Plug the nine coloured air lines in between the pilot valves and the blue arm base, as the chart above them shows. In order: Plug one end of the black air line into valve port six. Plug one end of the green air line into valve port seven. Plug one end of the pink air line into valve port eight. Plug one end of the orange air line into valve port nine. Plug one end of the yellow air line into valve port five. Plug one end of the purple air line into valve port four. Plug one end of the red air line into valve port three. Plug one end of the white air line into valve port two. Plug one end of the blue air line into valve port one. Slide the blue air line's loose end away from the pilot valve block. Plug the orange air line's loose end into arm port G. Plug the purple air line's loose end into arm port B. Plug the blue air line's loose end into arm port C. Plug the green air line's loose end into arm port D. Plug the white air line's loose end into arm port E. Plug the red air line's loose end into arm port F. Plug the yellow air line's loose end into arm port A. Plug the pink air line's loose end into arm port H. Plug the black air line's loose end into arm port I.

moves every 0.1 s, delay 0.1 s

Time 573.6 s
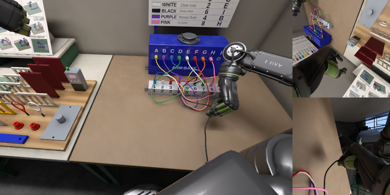C549 R562599325446583486528502404000t512542626i517550625m506545563r490543556l478541551e621550297 L402540363464559572416447502014t515474624i515432626m506457574r490460566l479461560e401505258 E474549

R495469502499516505500e505506487 Le501500502
R493470502499515504500
R491471502499513504500
R487473501499510503500
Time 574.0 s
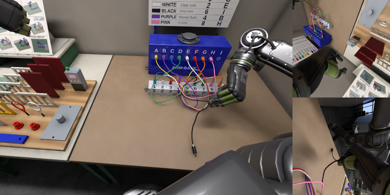C549 R560586327439579498506501400000t512542626i517550625m506545563r490543556l478541551e623552291 L402540363464559572416446502014t515474624i515432626m506457574r490460566l479461560e401505258 E474549

R484475501500506502500
R481476500500504502500
R479475500500503502500
R479476500500503501500
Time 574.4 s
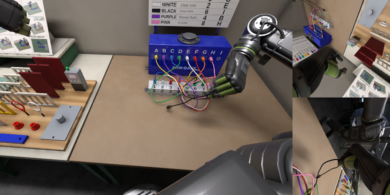C549 R553576327437577503496501400000t512542625i517550625m506545563r490543556l478541551e622551292 L402540363464559572416446502014t515474624i515432626m506457574r490460566l479461560e402505258 E474549

R479477500500502501500
R477481500500502501500
R475485499
R473490499
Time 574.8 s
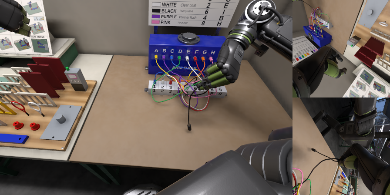C549 R544567328436577504493500400000t512542625i517550625m506545563r490543556l478541551e620549298 L402540363464559572416446502014t515474624i515432626m506457574r490460566l479461560e402505258 E474549

R472494499
R473495498
R475495498
R481496498
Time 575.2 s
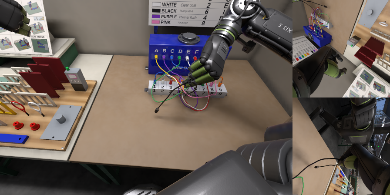C549 R532565328436577504493500400000t512542625i517550625m506545563r490543556l478541551e616546305 L402540363464559572416447502014t515474624i515432626m506457574r490460566l479461560e402505257 E474549

R488497499
R494498499
hold
hold
